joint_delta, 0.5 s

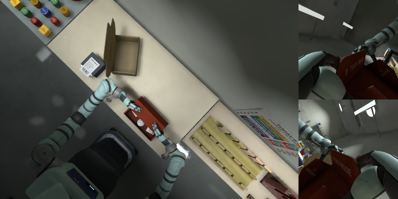R joints 41 33 -13 88 132 -65 -62, 562 -85 995, 36 73 -58, -6 64 76, 78, tips 12 -7 104, 18 83 106, 3 84 105. L joints 43 16 6 82 124 -92 -51, 568 83 993, 31 -75 -58, 10 63 -77, 78, tips 12 7 104, 17 -84 105, 3 -84 105. Torso joints 228. Base. Camera 587 -2 2084, 5 6 -100, 69 -72 0

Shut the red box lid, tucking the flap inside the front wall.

R499526439519546302419485t503504501i500500500m500500500 L481549410522601311422485t503496501i500501500m500500500 B500500500
